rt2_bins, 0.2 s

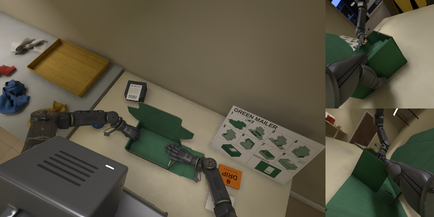R 369 -68 20, -11 53 -84, 11 85 52, 24, tips 45 88 62, 23 121 81, 4 129 86, -15 122 82, -33 100 76. L 354 184 18, 2 -16 -99, -4 99 -16, 5, tips 13 -27 105, 18 -45 105, 3 -45 104, -10 -45 102, -23 -47 92. Base. Camera 141 -112 1036, 41 22 -89, 48 -88 1

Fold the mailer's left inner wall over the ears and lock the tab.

0 128 128 128 127 127 128 174 128 128 128 128 128 128 128 128 128 128 128 128 128 129 127 128 128 128 128 128 128 255 128 128 128 128 128 128 128 128 128 128 128 128 128 128 128 128 128 128
